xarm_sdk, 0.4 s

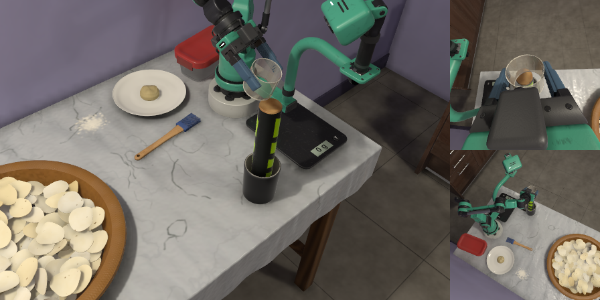R 192 263 336, -12 79 -60, 99 14 -1, 55. Camera 714 710 850, -48 -50 -72, -74 67 4
arm.set_servo_cartesian([191.7, 262.6, 336.0, -179.4, -53.4, 97.8])
arm.set_gripper_position(620)

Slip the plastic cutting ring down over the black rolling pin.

arm.set_servo_cartesian([179.2, 272.9, 324.3, -179.5, -65.8, 110.3])
arm.set_gripper_position(555)
